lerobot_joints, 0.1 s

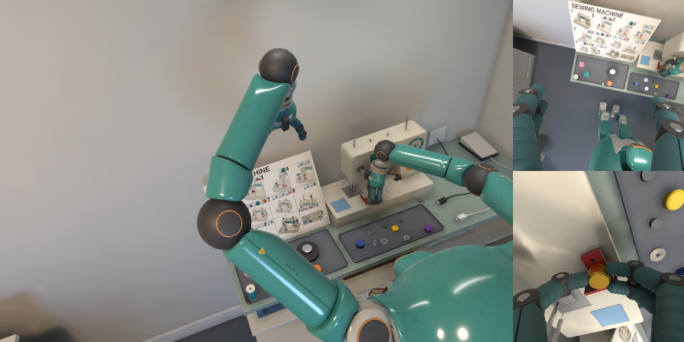R joints 73 36 -52 62 72 -82 -123, 602 -151 73, 7 15 -99, -93 37 -1, 19, tips 0 -19 130, 12 17 131, -12 17 131. L joints 150 70 -91 83 -62 110 -36, 424 230 601, 27 6 -96, 14 -99 -2, 126, tips 0 75 145, 12 -74 147, -12 -74 147. Torso joints 473. Base. Camera -246 401 1136, 75 -13 -65, -30 -94 -17
{"right_j1.pos": 72.9, "right_j2.pos": 35.6, "right_j3.pos": -52.2, "right_j4.pos": 61.7, "right_j5.pos": 71.7, "right_j6.pos": -81.7, "right_j7.pos": -123.0, "right_grip.pos": 15, "right_thumb_x.pos": 0.0, "right_thumb_y.pos": -19.0, "right_thumb_z.pos": 130.3, "right_index_x.pos": 11.5, "right_index_y.pos": 16.6, "right_index_z.pos": 131.4, "right_middle_x.pos": -11.5, "right_middle_y.pos": 16.7, "right_middle_z.pos": 131.0, "left_j1.pos": 149.9, "left_j2.pos": 69.7, "left_j3.pos": -90.9, "left_j4.pos": 82.6, "left_j5.pos": -61.8, "left_j6.pos": 110.0, "left_j7.pos": -36.3, "left_grip.pos": 100, "left_thumb_x.pos": 0.0, "left_thumb_y.pos": 75.1, "left_thumb_z.pos": 145.4, "left_index_x.pos": 11.5, "left_index_y.pos": -74.1, "left_index_z.pos": 146.5, "left_middle_x.pos": -11.5, "left_middle_y.pos": -74.1, "left_middle_z.pos": 146.5, "t1.pos": 473.1, "forward.pos": 0.0, "left.pos": 0.0, "turn_left.pos": 0.0}

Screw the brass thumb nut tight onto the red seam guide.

{"right_j1.pos": 71.6, "right_j2.pos": 36.0, "right_j3.pos": -51.3, "right_j4.pos": 65.8, "right_j5.pos": 67.3, "right_j6.pos": -81.7, "right_j7.pos": -101.6, "right_grip.pos": 3, "right_thumb_x.pos": 0.0, "right_thumb_y.pos": -16.2, "right_thumb_z.pos": 128.3, "right_index_x.pos": 11.5, "right_index_y.pos": 13.7, "right_index_z.pos": 130.4, "right_middle_x.pos": -11.5, "right_middle_y.pos": 14.7, "right_middle_z.pos": 129.6, "left_j1.pos": 149.9, "left_j2.pos": 69.7, "left_j3.pos": -90.9, "left_j4.pos": 82.6, "left_j5.pos": -61.8, "left_j6.pos": 110.0, "left_j7.pos": -36.3, "left_grip.pos": 100, "left_thumb_x.pos": 0.0, "left_thumb_y.pos": 75.1, "left_thumb_z.pos": 145.4, "left_index_x.pos": 11.5, "left_index_y.pos": -74.1, "left_index_z.pos": 146.5, "left_middle_x.pos": -11.5, "left_middle_y.pos": -74.1, "left_middle_z.pos": 146.5, "t1.pos": 473.2, "forward.pos": 0.0, "left.pos": 0.0, "turn_left.pos": 0.0}
